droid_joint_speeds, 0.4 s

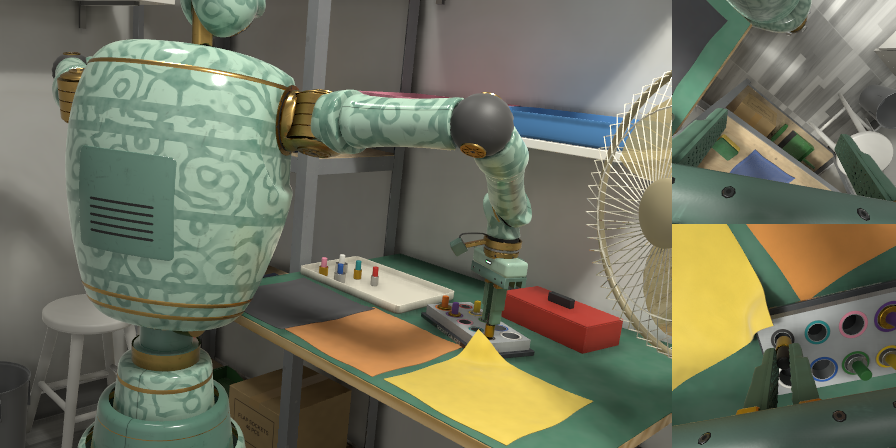R joints 79 117 -103 115 -112 66 -150, 213 -566 75, 1 1 -100, 76 65 1, 13. L joints 108 49 -91 138 132 -108 124, 341 169 233, 0 0 -100, 0 100 0, 110. Torso joints 280. Base. Camera -1096 -669 519, 93 30 -22, 33 -94 8

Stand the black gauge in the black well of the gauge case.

[0.00, -0.02, -0.06, -0.02, -0.01, -0.07, 0.04, 1.00, 0.00, 0.00, 0.00, 0.00, 0.00, 0.00, 0.00, 0.00, 0.000, 0.000, 0.000, 0.000]
